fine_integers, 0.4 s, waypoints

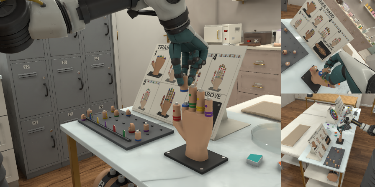R 520 -511 200, -7 -6 -100, 97 24 -8, 12, tips 15 32 124, 24 58 125, 6 59 125, -10 43 56, -22 42 51. Base. Camera 44 -962 331, 58 78 -24, 79 -61 -5
52009,-51082,20016,-19208,-24601,1407,1151,1506,3177,12405,2399,5765,12521,625,5890,12495,-1040,4282,5624,-2207,4209,5108,0,0,0

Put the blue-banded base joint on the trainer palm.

51911,-51721,19471,-19223,-24612,1421,0,1648,4146,12125,2281,5210,12328,575,5576,12385,-1052,4311,5606,-2140,4124,5069,-7,-3,-7
